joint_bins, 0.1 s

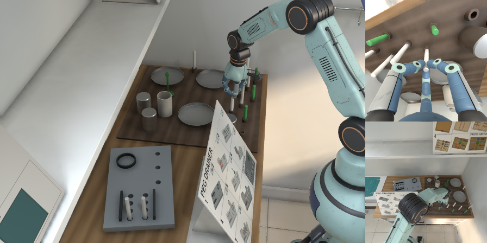R joints 43 33 96 5 42 -87, 395 -378 115, 6 -6 -100, 75 66 0, 6, tips 0 -10 146, 9 5 145, -11 6 146. Torso joints 310. Base. Camera 324 1054 1148, 15 -76 -64, -98 -17 -2

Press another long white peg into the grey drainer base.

128 126 128 128 130 128 0 128 128 128 128 128 128 128 128 128 128 128 128 128
